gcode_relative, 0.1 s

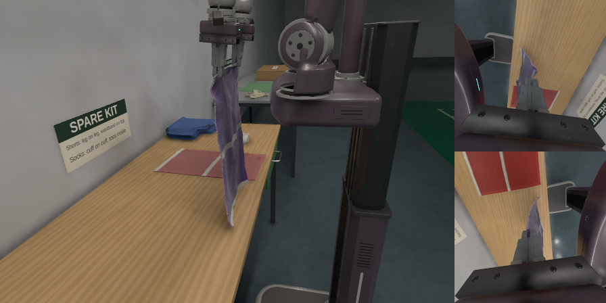R 284 -105 1307, 11 3 -99, -99 1 -11, 4. L 283 133 1307, 12 -3 -99, 99 0 12, 3. Base. Camera 67 896 1401, 24 -89 -38, -97 -24 -5

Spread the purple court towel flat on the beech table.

T1 G91 G1 X-7.6 Y0.6 Z-0.8 A-0.3 B0.8 C0.0 S2.3
T2 G91 G1 X-8.3 Y-0.5 Z-0.6 A0.1 B0.9 C0.0 S2.3
